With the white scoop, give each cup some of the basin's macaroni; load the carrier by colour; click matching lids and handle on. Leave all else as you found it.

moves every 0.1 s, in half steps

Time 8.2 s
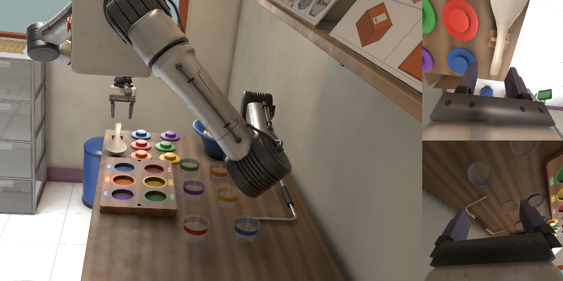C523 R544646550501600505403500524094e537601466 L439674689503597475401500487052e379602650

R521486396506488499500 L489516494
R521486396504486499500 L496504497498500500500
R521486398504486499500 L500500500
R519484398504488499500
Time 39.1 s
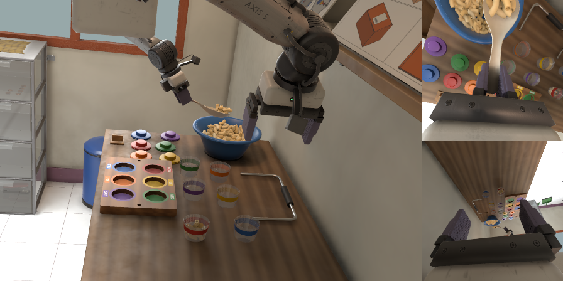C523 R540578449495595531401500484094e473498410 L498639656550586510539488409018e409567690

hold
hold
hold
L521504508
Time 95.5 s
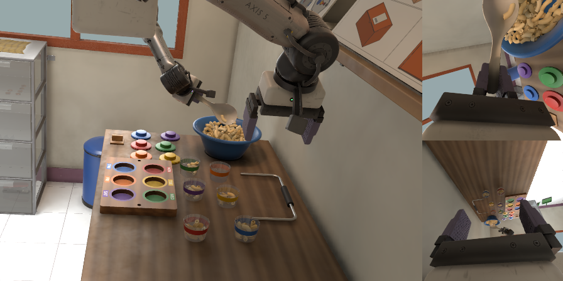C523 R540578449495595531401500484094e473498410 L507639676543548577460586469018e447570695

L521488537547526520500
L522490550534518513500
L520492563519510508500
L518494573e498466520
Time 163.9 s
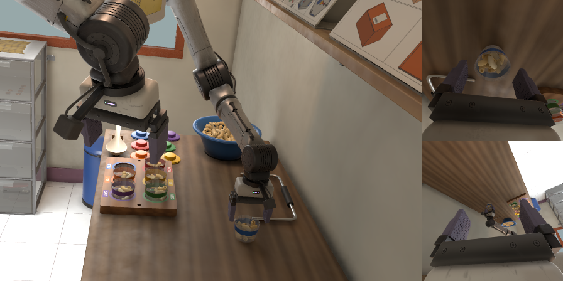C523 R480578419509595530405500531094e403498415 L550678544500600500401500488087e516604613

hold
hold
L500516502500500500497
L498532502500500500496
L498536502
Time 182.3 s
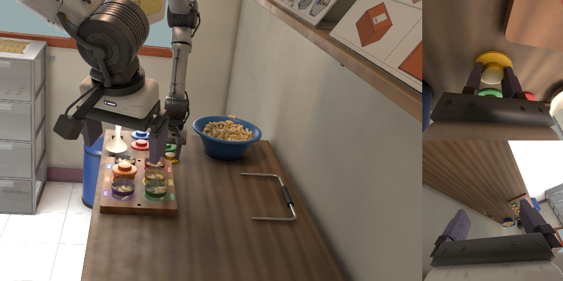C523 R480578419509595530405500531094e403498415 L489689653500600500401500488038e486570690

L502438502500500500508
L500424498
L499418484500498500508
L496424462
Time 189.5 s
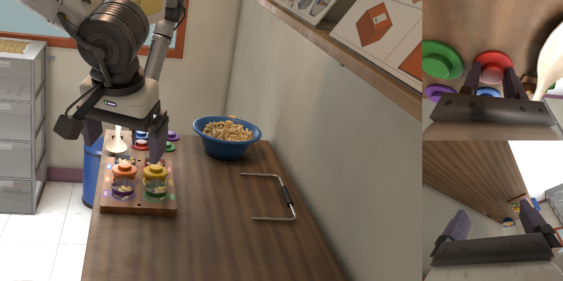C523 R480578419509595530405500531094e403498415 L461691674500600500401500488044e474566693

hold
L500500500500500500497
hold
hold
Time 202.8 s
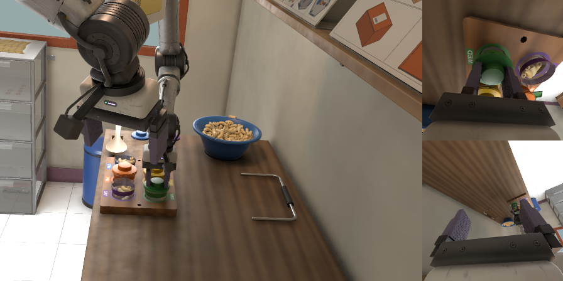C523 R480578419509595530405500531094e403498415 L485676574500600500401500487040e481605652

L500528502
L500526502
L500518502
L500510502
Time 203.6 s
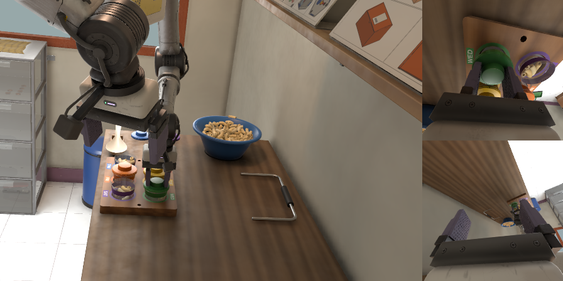C523 R480578419509595530405500531094e403498415 L484676574500600500401500487042e481605652

hold
hold
hold
hold
hold
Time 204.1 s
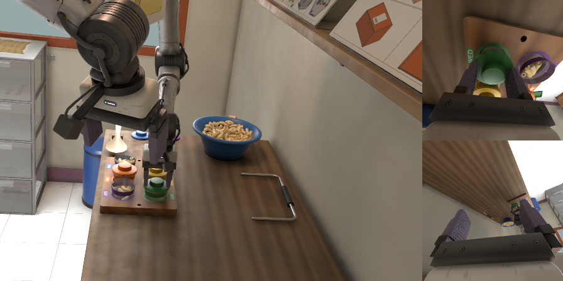C523 R480578419509595530405500531094e403498415 L484676575500600500401500487054e481605652

L500478500
L498460508500500500503
L492462539
L485472571
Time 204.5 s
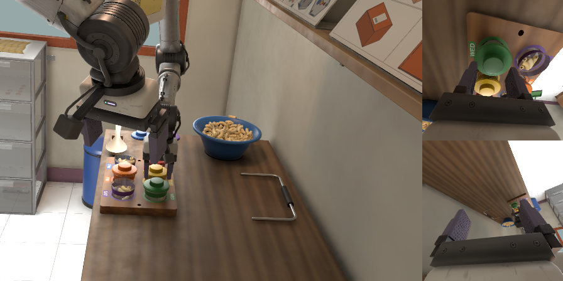C523 R480578418509595530405500531094e403498415 L484670578500600500401500487057e481602657

L480486596
L479496604
L476500605
L476502605
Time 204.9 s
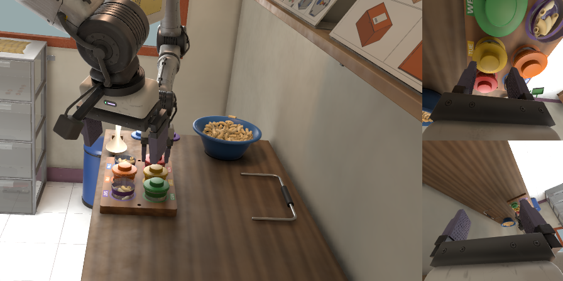C523 R480578419509595530405500531094e403498415 L479668599500600500401500487057e480589675

L478502606e505428566
L478500606e508426561
L478500606
L476502607
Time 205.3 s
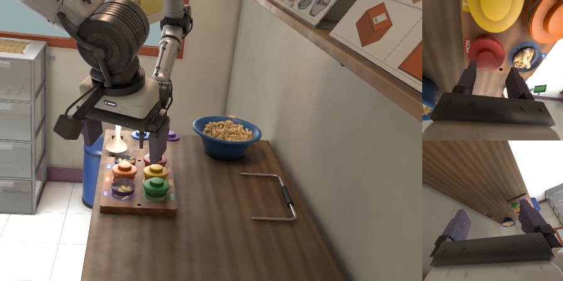C523 R480578419509595530405500531094e403498415 L474668622500600500401500487057e480573688

L476502605
L478500606
L478500606
L478500606
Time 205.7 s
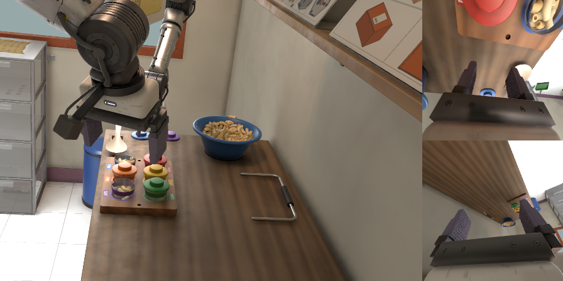C523 R480578419509595530405500531094e403498415 L469668645500600500401500487057e481559696

L476500605
L476500605
L476502607
L478502606
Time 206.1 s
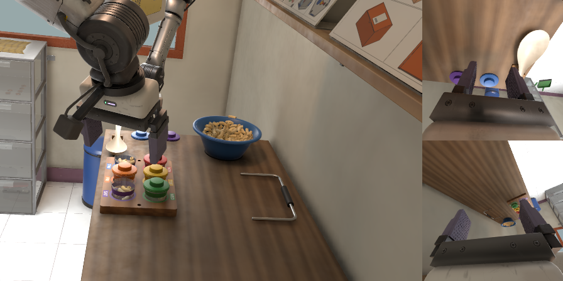C523 R480578419509595530405500531094e403498415 L464668668500600499401500487057e482548700

L478500606
L479502604
L479514594
L481530580
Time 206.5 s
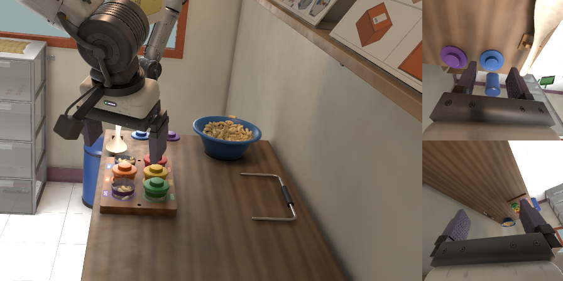C523 R480578419509595530405500531094e403498415 L460669688500600500401500487057e479545701

L488550549
L496564522e467556483
L500560502
L502544498
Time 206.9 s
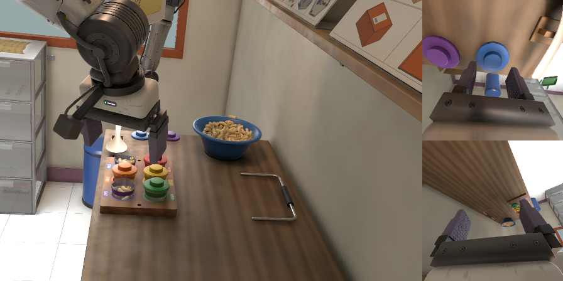C523 R480578419509595530405500531094e403498415 L458681697500600499401500487057e472554698

L500522502
hold
L502500500
hold
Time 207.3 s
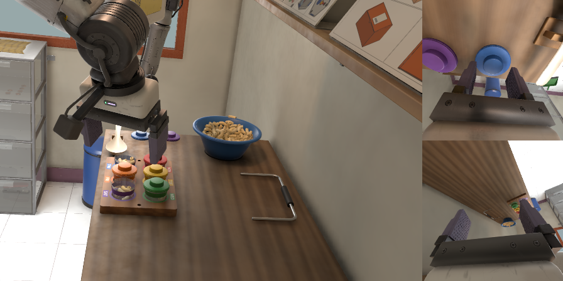C523 R480578419509595530405500531094e403498415 L458684697500600500401500487057e470557697

L500502500500500500497
L498514500500500500496
L498526502
L498532500
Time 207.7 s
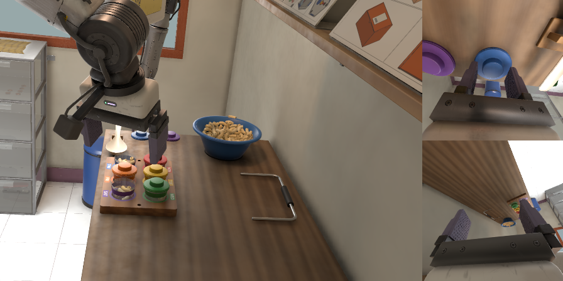C523 R480578419509595530405500531094e403498415 L458688697500600500401500487053e468560696

L500528500502500500497
L500516500
L502504500500500500497
hold
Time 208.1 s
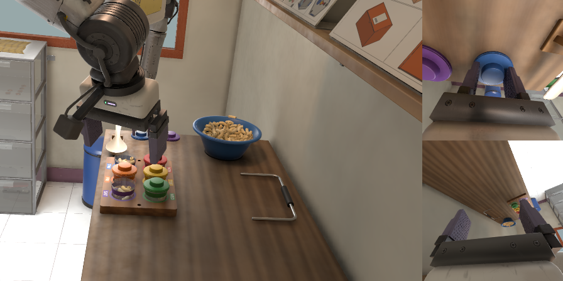C523 R480578419509595530405500531094e403498415 L458691697500600500401500487047e466563694

L500500502500500500497
hold
L500500500500500500497
hold
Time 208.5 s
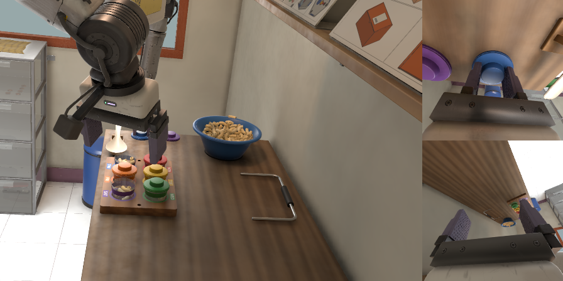C523 R480578419509595530405500531094e403498415 L458691697500600500401500487041e466563694

L500500500500500500497
hold
hold
hold
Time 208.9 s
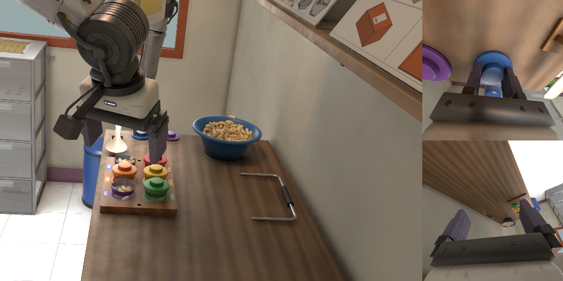C523 R480578419509595530405500531094e403498415 L458691697500600500401500487039e466563694

L500482500500500500497
L500458500500500500496
L502434502500500498508
L501420496
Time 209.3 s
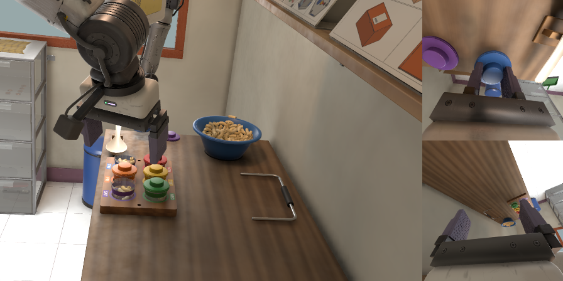C523 R480578419509595530405500531094e403498415 L458683698500600500401500487036e471556698

L499418477500500500508
L499426455
L498452428
L497478407
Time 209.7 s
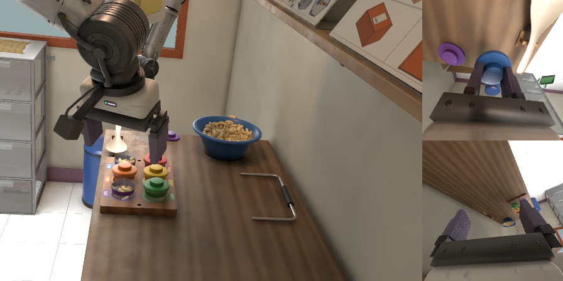C523 R480578419509595530405500531094e403498415 L458667686500600501401500487036e480544701

L495494397
L497500395
L497502395
L497500397
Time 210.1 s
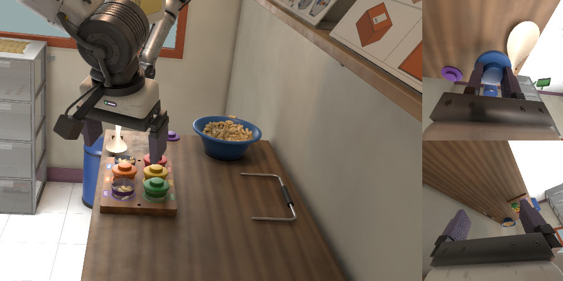C523 R480578419509595530405500531094e403498415 L457667664500600501401500487036e479549700

L497500397
L497500397
L497502397498500500500
L497500397e483560472
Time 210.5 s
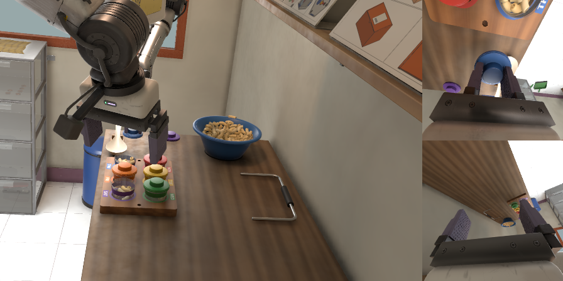C523 R480578419509595530405500531094e403498415 L456667641500600500401500487036e474560696

L497500397
L496500399
L495502403
L497502414
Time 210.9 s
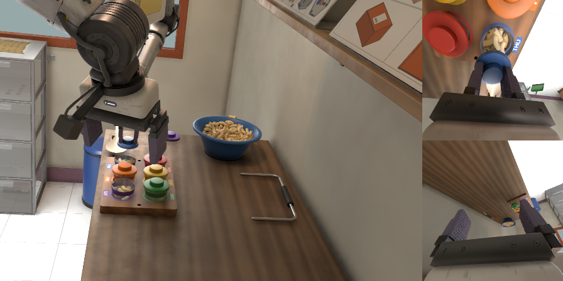C523 R480578419509595530405500531094e403498415 L455667620500600500401500487036e469574688

L500512443
L499522475
L499518496
hold
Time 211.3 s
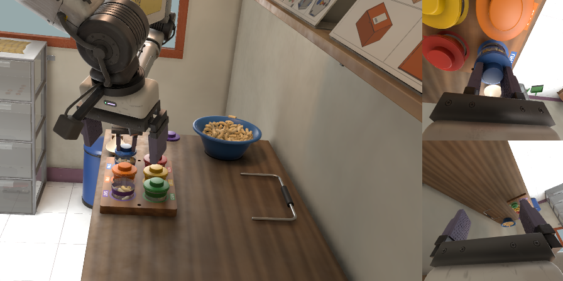C523 R480578419509595530405500531094e403498415 L455670615500600500401500487036e467580683

hold
hold
L500514502500500500508
L500528502500500500508
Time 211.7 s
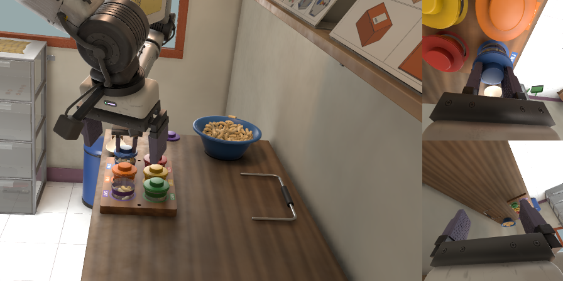C523 R480578419509595530405500531094e403498415 L455672615500600500401500487039e467581683

L500532500
L500530500500500500508
L500528500
L500528500500500500508
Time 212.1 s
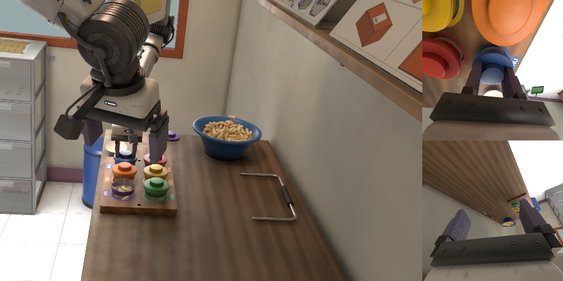C523 R480578419509595530405500531094e403498415 L455676615500600500401500487040e466583681

L500528500
L500526500
L500518500
L500510500
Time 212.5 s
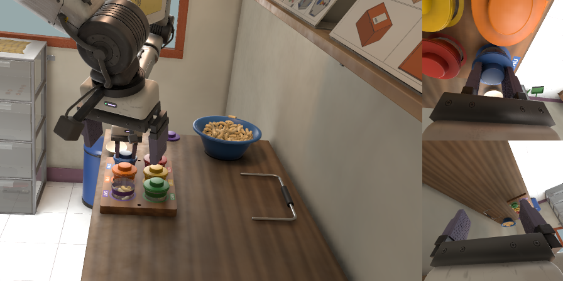C523 R480578419509595530405500531094e403498415 L455676615500600500401500487040e466583681

L500502500
L500496500500500500514
hold
hold
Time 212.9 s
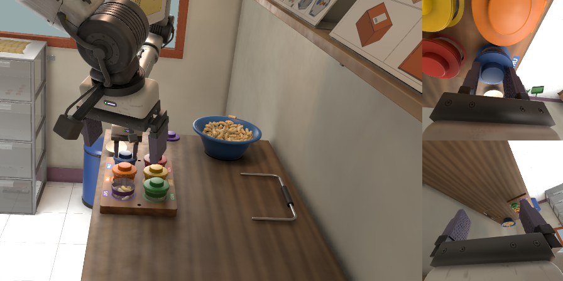C523 R480578419509595530405500531094e403498415 L455676615500600500401500487051e466583681

hold
hold
hold
hold
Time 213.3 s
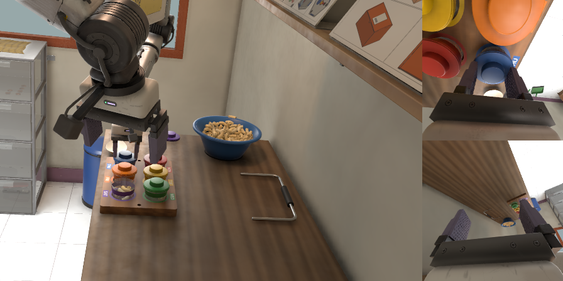C523 R480578419509595530405500531094e403498415 L455676615500600500401500487054e466583681

L500480500
L503464507500500500503
L512462531
L520470559
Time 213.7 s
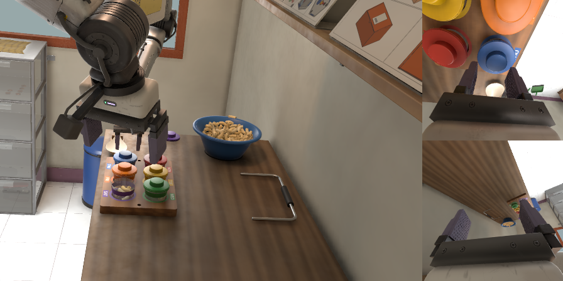C523 R480578419509595530405500531094e403498415 L457669619500600500401500487054e468578685

L528482581
L532494594500500500503
L533500597
L535502597
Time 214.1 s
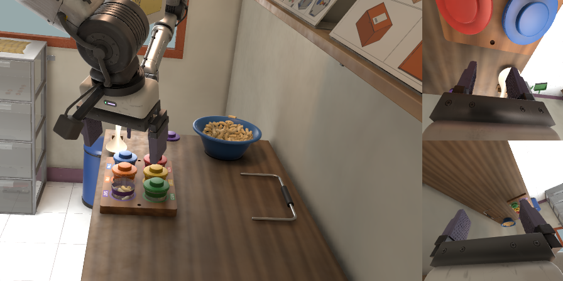C523 R480578419509595530405500531094e403498415 L464668639500600500401500487057e475564694

L536502595
L534500595
L532500594
L533500597
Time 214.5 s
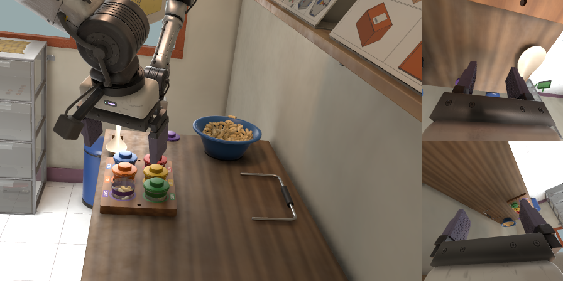C523 R480578419509595530405500531094e403498415 L470668657500600500401500487057e482552699

L535500597
L533500597
L534502595
L534502595
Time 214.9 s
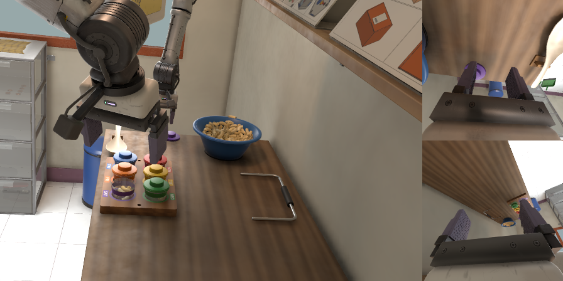C523 R480578419509595530405500531094e403498415 L479668681500600499401500487057e486544700

L534500595
L532502594
L528518581
L522538564
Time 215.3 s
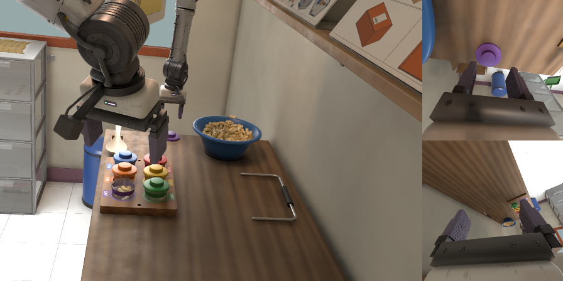C523 R480578419509595530405500531094e403498415 L485671700500600499401500487057e487542701

L513556537
L505562513
L502554500
L500540498
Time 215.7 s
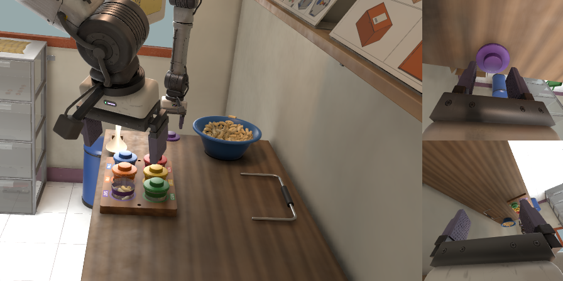C523 R480578419509595530405500531094e403498415 L486683703500600499401500487057e485554697

L500520500
hold
hold
L500514502500500500497
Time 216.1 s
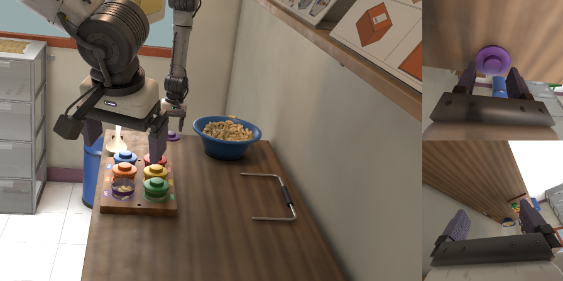C523 R480578419509595530405500531094e403498415 L486684703500600500401500487057e485556696

L497528504
L496532499
L498526500
L502516500502500500497
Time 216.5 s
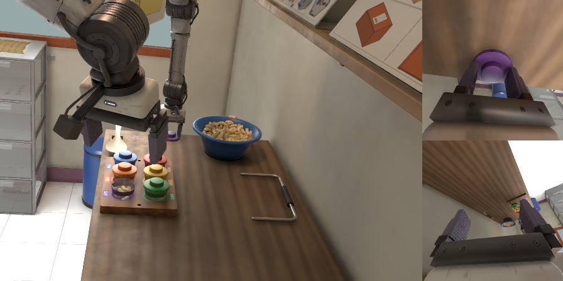C523 R480578419509595530405500531094e403498415 L486691703500600500401500487051e484563694

hold
L500500500500500500497
hold
L500500500500500500497
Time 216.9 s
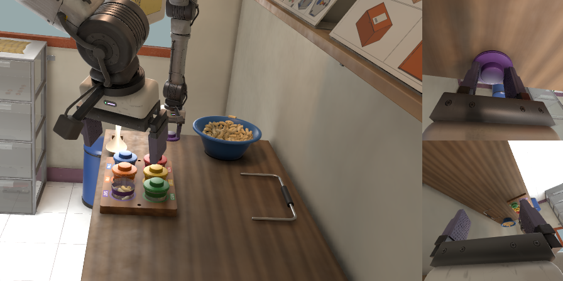C523 R480578419509595530405500531094e403498415 L486691703500600500401500487045e484564693

hold
L500500500500500500497
hold
L500500500500500500497
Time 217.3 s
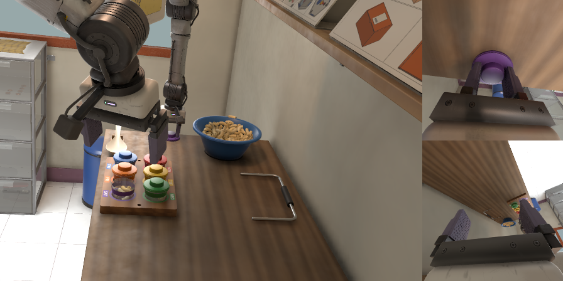C523 R480578419509595530405500531094e403498415 L486691703500600500401500487040e484564693

hold
hold
L500500500500500500497
hold
hold
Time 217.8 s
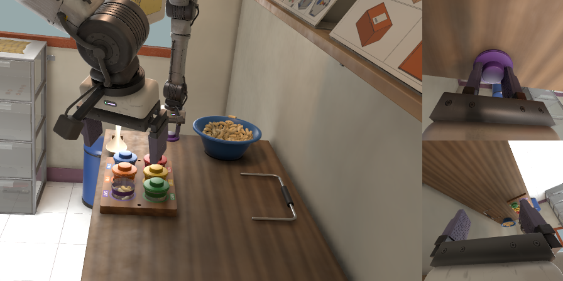C523 R480578419509595530405500531094e403498415 L486691703500600500401500487038e484564693

L500480502
L500456502500500500497
L500430502500500500496
L499416496500500500508
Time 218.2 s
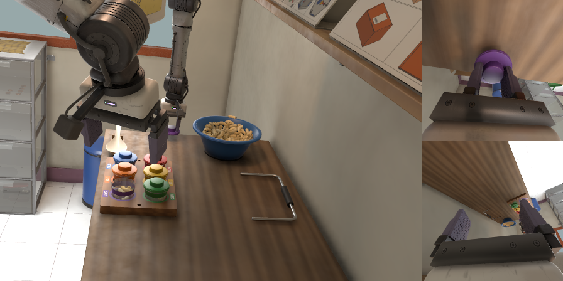C523 R480578419509595530405500531094e403498415 L486682703500600500401500487036e485554697

L495416474
L492428447500500500508
L486456420
L481482402
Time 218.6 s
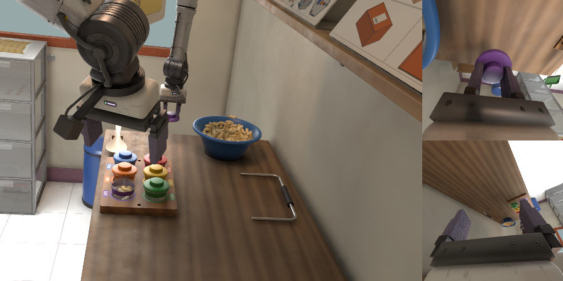C523 R480578419509595530405500531094e403498415 L485668696500600501401500487035e488540701

L479498394
L479500392
L479500394
L481502394
